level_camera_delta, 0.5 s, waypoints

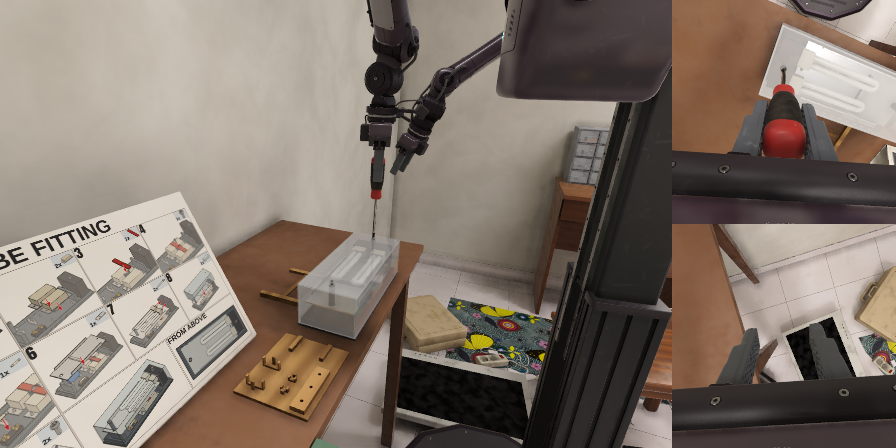R 202 251 1179, -34 91 25, 58 0 81, 46. L 102 198 866, -1 100 0, -13 0 -99, 29. Base. Camera 454, 1 35 94, 100 -2 0

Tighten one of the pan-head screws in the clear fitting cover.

R500500500 L500494500500472500491 B500500500
